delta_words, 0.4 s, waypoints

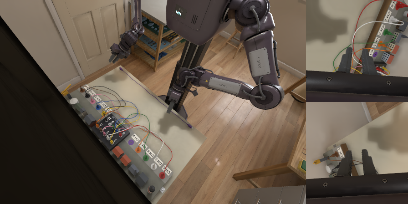R -205 687 757, -60 79 -9, 73 59 34, 19. L 161 686 398, -24 83 -50, -35 -56 -75, 19. Base. Camera 1661, 8 84 54, 99 -10 0

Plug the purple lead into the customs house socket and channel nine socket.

R right 43 down 32 away 56 tipaway 24 ccw 4 tipright 6 L right 106 down 32 away 3 tipaway 3 cw 3 tipright 24 B500500500
